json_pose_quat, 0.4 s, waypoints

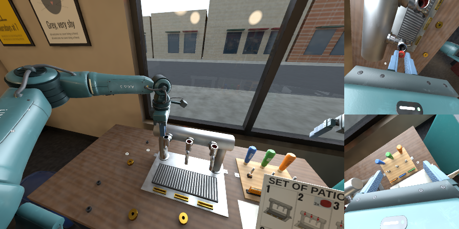R 498 -404 360, 49 -18 -85, -34 -94 1, 110. L 490 167 284, 1 0 -100, -99 -16 -1, 17. Base. Head 15 30. Camera 116 24 606, 83 23 -51, 26 -96 0
{"right": {"position": [0.498, -0.404, 0.360], "rotation": [0.050, 0.948, -0.165, 0.266], "gripper": 0.110}, "left": {"position": [0.490, 0.167, 0.284], "rotation": [0.005, -0.761, 0.649, -0.005], "gripper": 0.017}, "base": [0.000, 0.000, 0.000], "head": [0.267, 0.531]}

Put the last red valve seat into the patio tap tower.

{"left": {"position": [0.492, 0.155, 0.280], "gripper": 0.000}}
